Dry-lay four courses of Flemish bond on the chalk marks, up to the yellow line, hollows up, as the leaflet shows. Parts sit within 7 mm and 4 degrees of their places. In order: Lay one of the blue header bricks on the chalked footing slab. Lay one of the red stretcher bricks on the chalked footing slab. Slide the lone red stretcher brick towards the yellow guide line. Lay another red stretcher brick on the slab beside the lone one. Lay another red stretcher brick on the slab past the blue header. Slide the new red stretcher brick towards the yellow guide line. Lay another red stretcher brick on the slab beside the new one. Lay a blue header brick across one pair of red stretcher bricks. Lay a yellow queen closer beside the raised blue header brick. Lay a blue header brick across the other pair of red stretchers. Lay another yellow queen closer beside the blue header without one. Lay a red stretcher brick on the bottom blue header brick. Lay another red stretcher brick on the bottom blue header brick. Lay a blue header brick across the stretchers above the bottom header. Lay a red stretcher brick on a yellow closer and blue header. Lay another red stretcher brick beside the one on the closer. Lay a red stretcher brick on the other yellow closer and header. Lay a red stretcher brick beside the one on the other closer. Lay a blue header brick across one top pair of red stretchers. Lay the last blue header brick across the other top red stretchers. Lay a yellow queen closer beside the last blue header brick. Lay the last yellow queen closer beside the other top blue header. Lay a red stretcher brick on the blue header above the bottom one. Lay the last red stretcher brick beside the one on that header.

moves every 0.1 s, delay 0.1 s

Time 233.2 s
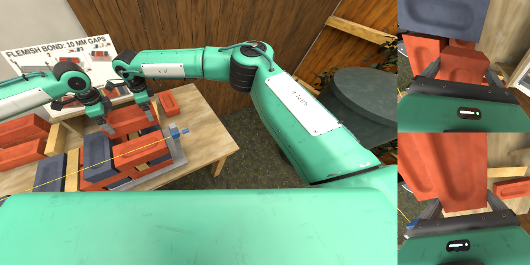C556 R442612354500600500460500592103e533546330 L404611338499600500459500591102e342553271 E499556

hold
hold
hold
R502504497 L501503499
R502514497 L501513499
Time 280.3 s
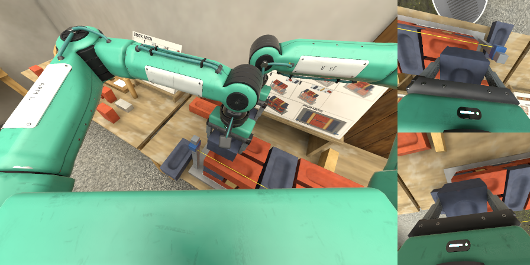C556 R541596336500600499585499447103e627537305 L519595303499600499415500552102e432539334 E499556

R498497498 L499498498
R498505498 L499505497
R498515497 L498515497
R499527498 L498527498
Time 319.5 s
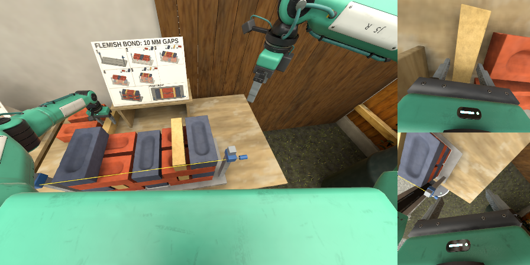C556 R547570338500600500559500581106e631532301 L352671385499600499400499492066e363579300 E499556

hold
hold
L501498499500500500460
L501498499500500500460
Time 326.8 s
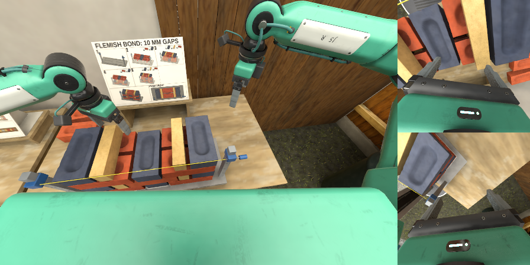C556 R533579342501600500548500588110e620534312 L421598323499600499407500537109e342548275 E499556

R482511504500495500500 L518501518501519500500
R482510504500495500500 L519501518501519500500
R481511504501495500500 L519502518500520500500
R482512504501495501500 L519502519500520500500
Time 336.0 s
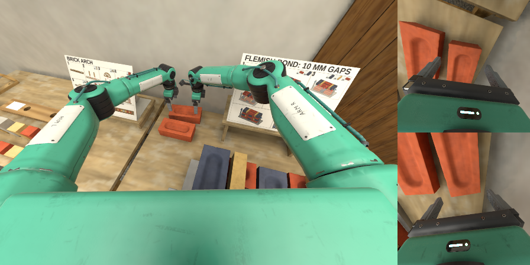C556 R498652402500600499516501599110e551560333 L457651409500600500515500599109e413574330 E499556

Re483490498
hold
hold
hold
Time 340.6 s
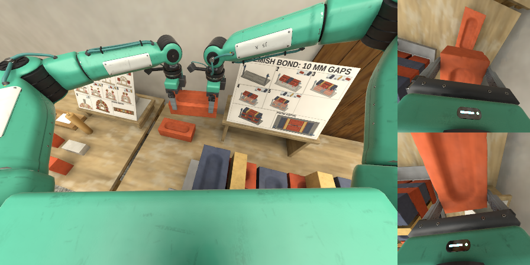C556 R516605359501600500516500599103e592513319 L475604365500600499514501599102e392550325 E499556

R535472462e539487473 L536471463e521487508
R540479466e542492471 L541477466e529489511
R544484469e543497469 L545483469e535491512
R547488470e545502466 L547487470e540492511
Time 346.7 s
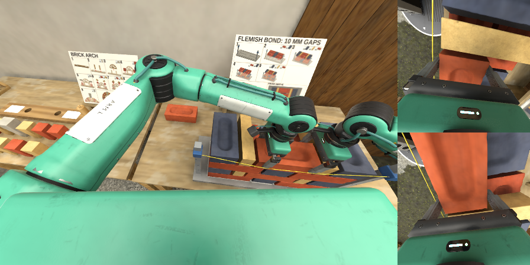C556 R599616297500600499514501599105e657561225 L559615305499600500513500599109e470552328 E499556

hold
hold
R499482499 L499482499
R497466501 L497467501
R489463511 L489463512
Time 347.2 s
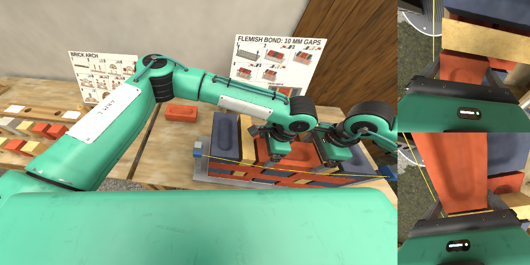C556 R599611297499600499515501599105e657560226 L559611304499600500513500599105e470549328 E499556

R480470524500500499505 L480470524500500500504
R470479536500499499500 L470479536500499500500e468488509
R464486542 L465487541e463491509
R462492543 L462492542
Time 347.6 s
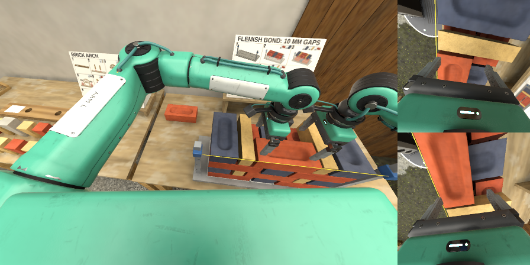C556 R592601307500600499514501599110e658550243 L552601314500600501513499599109e461545332 E499556

R462495542500499501500 L462495541
R462496542 L462497541500499501500
R461498542e471475558 L461499541
R460499544501499500500e467476556 L461499542501499500500
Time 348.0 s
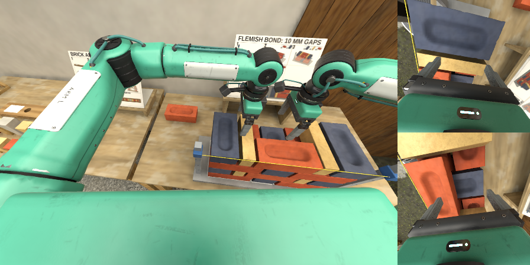C556 R575599327500600498513501599110e647532275 L535599334499600500512500599109e441544335 E499556

R461500543e465483552 L461500542
R461501542e464489548 L461501541500499500500
R461502543501499501500e461492546 L461501541
R462503542 L461503540500499500500
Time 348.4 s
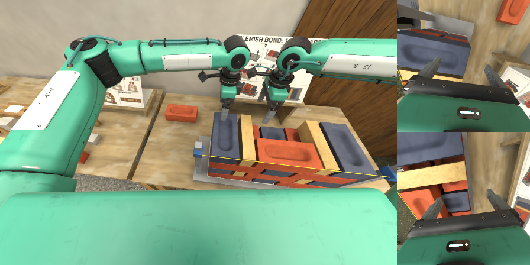C556 R560599345501600498512501599110e632526296 L519599352499600500511500599109e427545335 E499556

R462505541 L460505540
R460509540 L460508539501499500500e477505497
R460513539501499500500 L459512537e479506497
R460519535 L459518534e481510497
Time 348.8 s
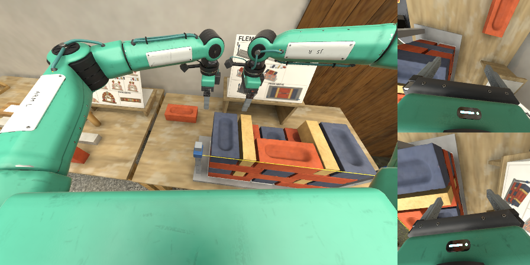C556 R546602361500600499511501599110e620526309 L505601367500600500510500600109e419547334 E499556

R460525530501500500500e455515531 L459525530e481515495
R460531527e454519529 L459531526e481518497
R461533524e456521525 L460532523
R461537521501501500500e455526522 L460536521500501500500
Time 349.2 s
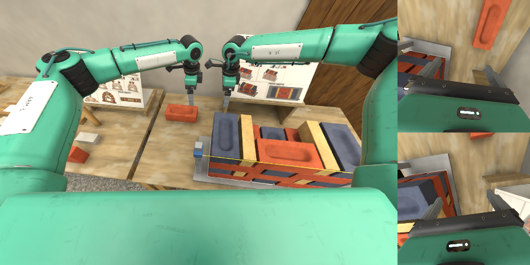C556 R530612375500600499511501599110e602531322 L489612381500600500510500600109e410552332 E499556

R462537521 L460535521
R462538520501501500500 L461536519
R463539519 L461537519501501500500
R463538519501501500500 L461537519
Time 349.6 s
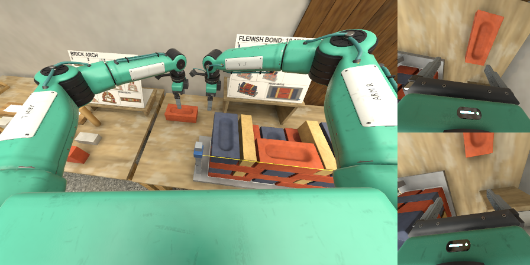C556 R511629385501600499512501599110e578545332 L471629391500600499511501599109e402562329 E499556

R464538518 L462536518
R466536517501501501500 L465534517500501500500e500517497
R471532515 L469530515e503514499
R478525512 L476523511
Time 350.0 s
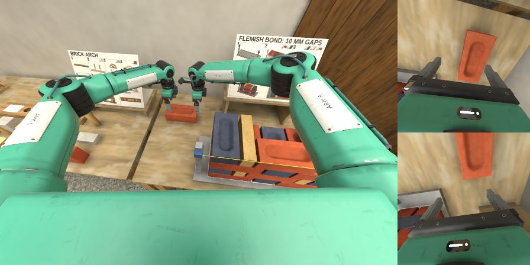C556 R498643392500600498513501599110e563556334 L457643398500600499512500599109e400568327 E499556

R486518508 L483516508
R492511506 L489509505
R496506503501501500500 L494505502
R499503501
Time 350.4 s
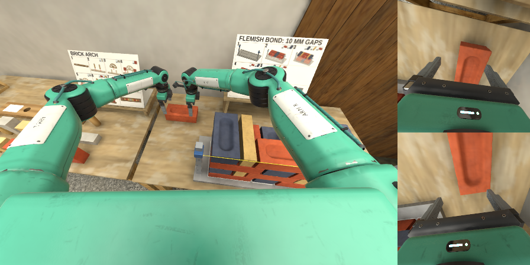C556 R490651396500600499513501599110e551564333 L449651403501600499512501599109e400571327 E499556

L500500499
L501499499
hold
hold
hold
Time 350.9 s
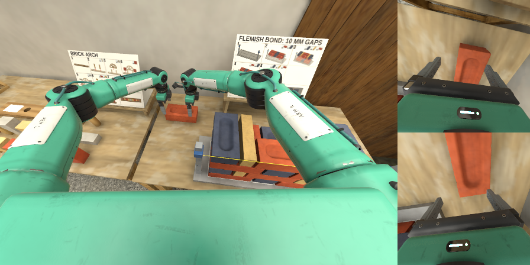C556 R489652397500600499514501599110e549565333 L448652403500600500512500599109e400572327 E499556

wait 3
R501498499 B503499500
B511497500
L502499499 B519494499
B520493499
L502501501 B512496500
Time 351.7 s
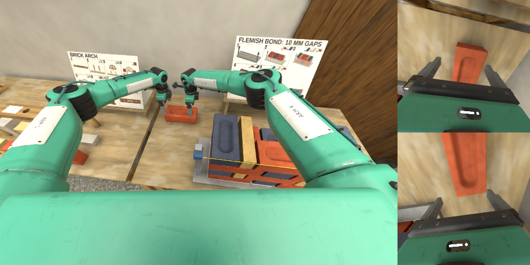C556 R490652398500600500514500599110e550565334 L448651404500600500512500599109e401572328 E499556

R501497496
hold
hold
hold
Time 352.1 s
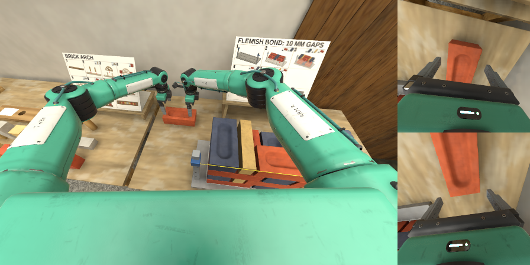C556 R489651397500600500514500599110e550565333 L448651403500600500512500599109e400572327 E499556

hold
hold
hold
hold
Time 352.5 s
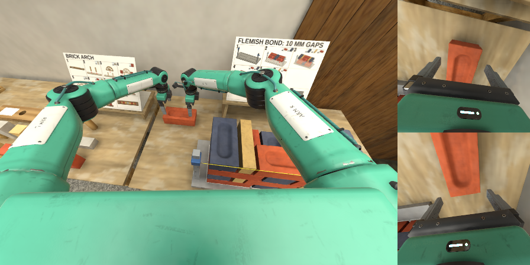C556 R489652397500600499514501599110e549565332 L448652403500600500512500599109e400572326 E499556

hold
hold
R500507499 L501506500
R500515499 L500515501
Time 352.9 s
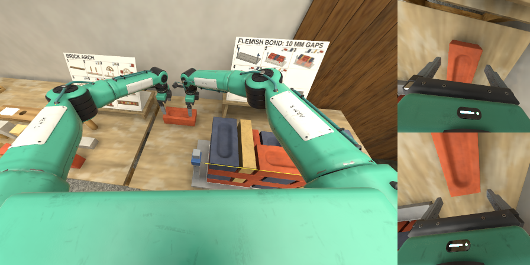C556 R489652397500600499514501599110e550565333 L448651403500600500512500599109e400572327 E499556

R499526499 L499526501500501501500
R500533500 L499532502
R500532499 L500531501
R501525499 L500525499
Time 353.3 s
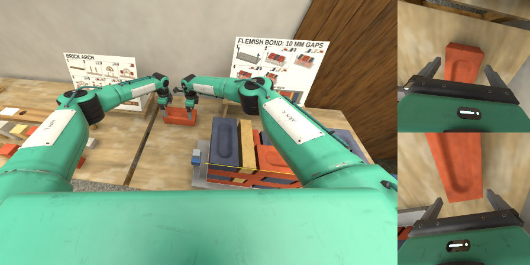C556 R489662397500600499514501599110e545572331 L448661404500600499513501599109e405578327 E499556

R501516499 L501516498
R501511498 L501510498
R502505498 L501505499
hold
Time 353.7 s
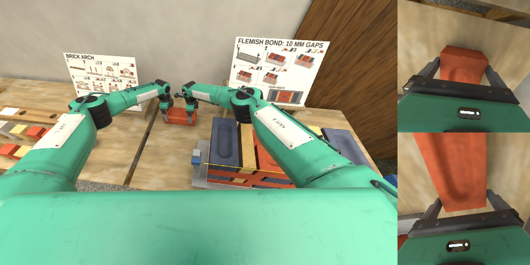C556 R489671398500600499514501599110e540579328 L448670404500600499513501599109e408583326 E499556

R501498498
R501498498500500500460 L501498499500500500460
R501498498500500500460 L501498498500500500460
R501498498500500500460 L501498499500500500460
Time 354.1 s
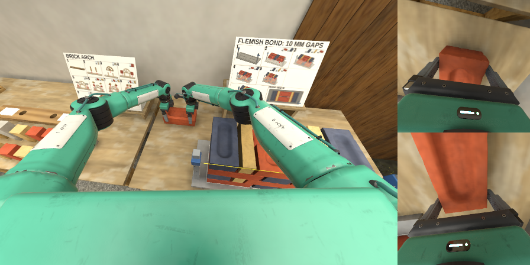C556 R489672398500600499514501599103e540579328 L448671404500600499513501599102e408583326 E499556

R501498498500500500490 L501498500500500500490
R501498498500500500490 L501498500500500500490
R501498498500500500490 L501498500500500500490
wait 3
L501498499
hold
L501498499500500500500
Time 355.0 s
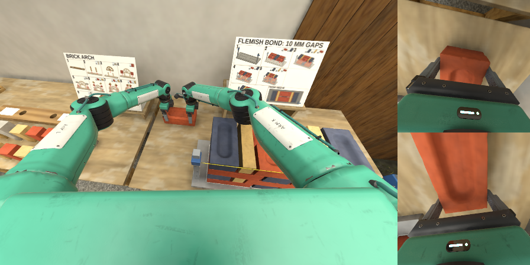C556 R489672398500600500515500599103e540579328 L448671404500600499514501599102e408583326 E499556

hold
R501494498 L501494499
R501485497 L501485499e500491503
R506472493 L507472495
R515458486 L516458488
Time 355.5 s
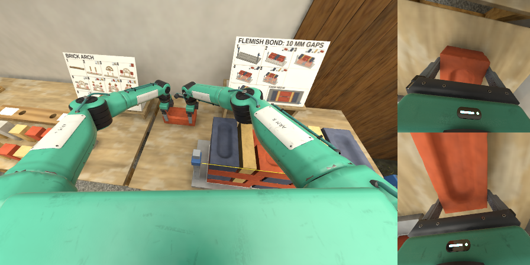C556 R489669396501600499515501599103e545575329 L448669403500600499514501599102e406580325 E499556

R525449478501500501500 L525452480501500500500
R530449473 L531452476501501500500
R532454472 L533456475e497480503
R533459472499500501500 L534459475500501500500e502480505
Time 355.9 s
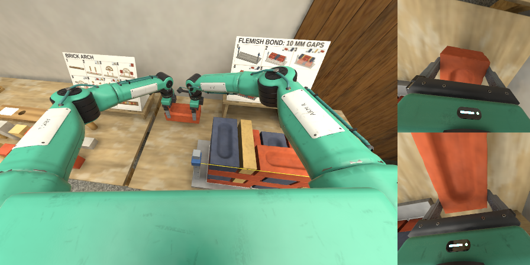C556 R499652388501600500516500599102e568558333 L458652395500600500515500599102e400571326 E499556

R534459472 L535460474e504480505
R536460471 L537460474
R537460473500500501500e543471489 L538460475501500500500
R538461474e542473486 L539460477
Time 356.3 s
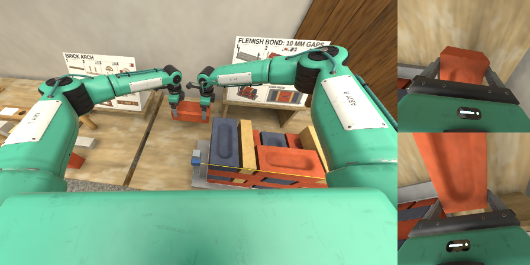C556 R513637377500600499518501598103e588545328 L472638384500600499517501599102e402564328 E499556

R539461477e540477484 L539460479501500500500
R540461480e540479481 L541459481
R542461483e538480479 L542459483
R542461484500498500500e537482477 L543459485501499500500
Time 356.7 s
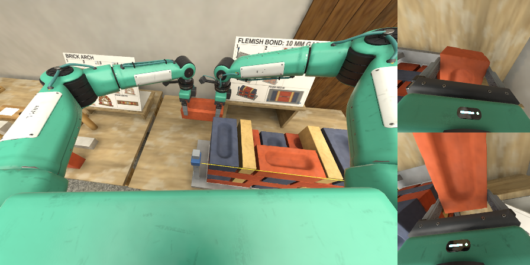C556 R529623368500600499518501598103e606534320 L489623376500600499517501599102e410557331 E499556

R542461485e535485476 L542457485
R541462486e534487474 L542456486501499500500
R542463485e533488472 L543458486
R543464484499498499500e531490471 L543460485501499499500
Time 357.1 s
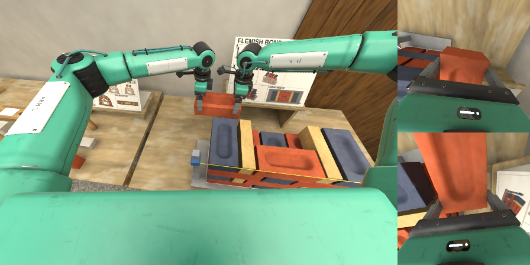C556 R545610363499600500517501599103e618529310 L504610371499600499516501599102e420551333 E499556

R543464482e531491468 L544461482
R543467479e530495467 L543464480
R543471475500498499500e530498464 L543468476501499499500
R542477471 L542474471
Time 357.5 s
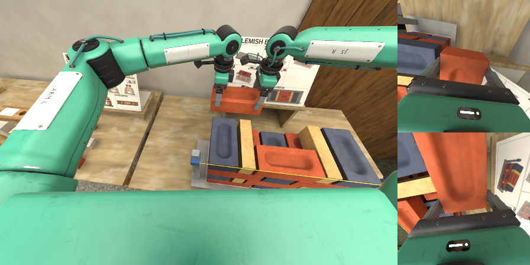C556 R563597356499600499517501599103e632526295 L522597363498600499516501599102e435544334 E499556

R541484465 L541480466
R540489462 L540485463501499499500
R540494459 L540490460
R539497459 L538494459e533497493
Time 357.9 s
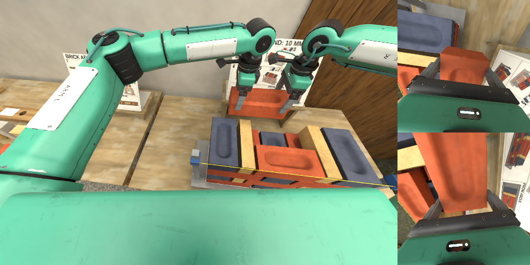C556 R580591343499600500516500599103e646530276 L539591350498600500515501599102e449541333 E499556

R536500461e521523455 L535497461e533500492
R532503464e516522458 L532500464e531502492
R525504470499499499500 L525501471e525503493
R518504477 L518501478e518502494
